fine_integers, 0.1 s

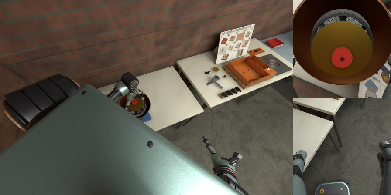R 347 -228 312, 71 -1 -70, -7 -100 -6, 126, tips 0 -75 145, 12 74 147, -12 74 147. L 332 310 233, -1 0 -100, -100 0 1, 126, tips 0 91 134, 12 -90 136, -12 -90 136. Base. Camera 104 39 916, 39 29 -87, 59 -81 0
34703,-22834,31199,-28706,1355,-11962,12610,0,-7526,14542,1152,7421,14713,-1152,7432,14697,33225,31031,23324,22152,-22187,-29,12610,0,9141,13447,1152,-9026,13600,-1151,-9016,13593,0,0,0

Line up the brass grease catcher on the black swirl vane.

34698,-22843,31197,-28693,1362,-11961,12610,0,-7545,14533,1151,7414,14719,-1152,7424,14703,33289,31094,23504,22208,-22243,-9,12610,0,9188,13410,1152,-9039,13586,-1152,-9028,13581,4,0,-1
